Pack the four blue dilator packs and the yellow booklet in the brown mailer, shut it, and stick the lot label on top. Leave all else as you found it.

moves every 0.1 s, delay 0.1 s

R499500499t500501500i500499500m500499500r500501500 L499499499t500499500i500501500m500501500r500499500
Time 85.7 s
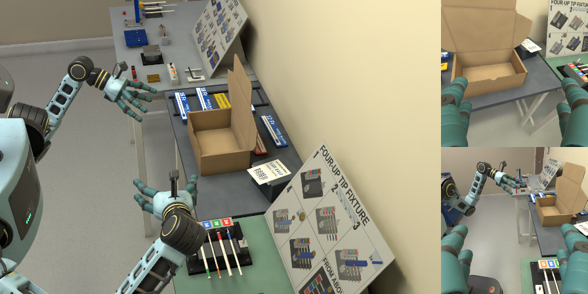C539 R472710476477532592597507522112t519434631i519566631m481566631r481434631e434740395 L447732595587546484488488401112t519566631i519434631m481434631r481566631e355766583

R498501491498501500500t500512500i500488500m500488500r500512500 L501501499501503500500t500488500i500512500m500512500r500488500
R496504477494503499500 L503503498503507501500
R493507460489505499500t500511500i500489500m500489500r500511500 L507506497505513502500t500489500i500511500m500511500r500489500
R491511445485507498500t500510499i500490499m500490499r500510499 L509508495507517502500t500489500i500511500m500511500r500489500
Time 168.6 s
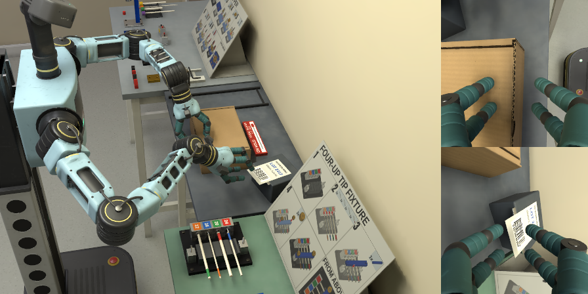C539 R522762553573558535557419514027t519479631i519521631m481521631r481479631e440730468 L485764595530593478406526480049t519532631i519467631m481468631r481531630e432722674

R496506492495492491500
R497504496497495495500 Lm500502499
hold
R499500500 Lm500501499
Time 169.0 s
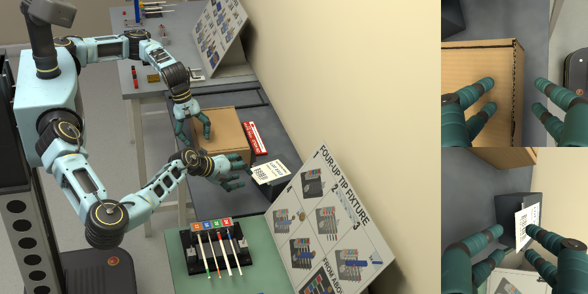C539 R521764550575553539548415523027t519479631i519521631m481521631r481479631e437729466 L485764595530593478406526480049t519532631i519467631m481468631r481531630e432722674

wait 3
Lm500500499
R500499501 L498501502
Lm500499500
Lr500501500
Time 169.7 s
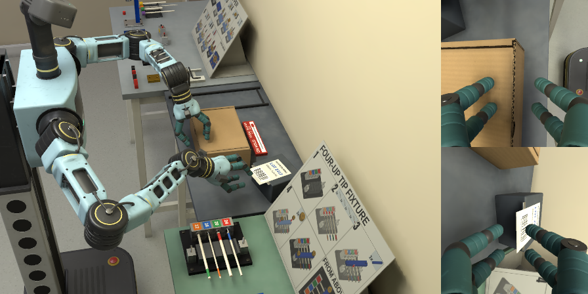C539 R521764550575553539547415524027t519479631i519521631m481521631r481479631e437729466 L485764595530593478406526480049t519532631i519467631m481468630r481531630e432722674

Lm500499501
R499499501 L499500501
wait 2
R509503505
R520507509 Lm500499501
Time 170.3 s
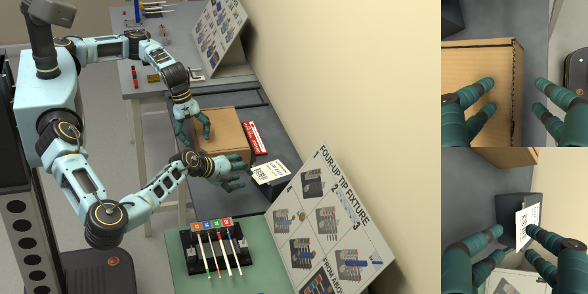C539 R522764550575553539547415524027t519479631i519521631m481521631r481479631e437729466 L485764595530593478406526480049t519532631i519467631m481468631r481532630e432722674

R527509511
R527509511
R518506508
hold
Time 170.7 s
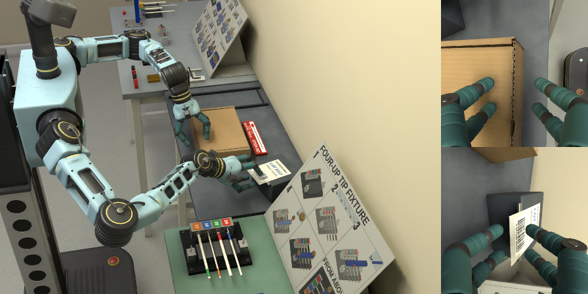C539 R531767554575553539548415524027t519479631i519521631m481521631r481479631e443733472 L485764595530593478406526480049t519532631i519467631m481468631r481532630e432722674

hold
Rt500506500i500495500m500495500r500505500
Lm500499500
Rt500506500i500495500m500495500r500505500
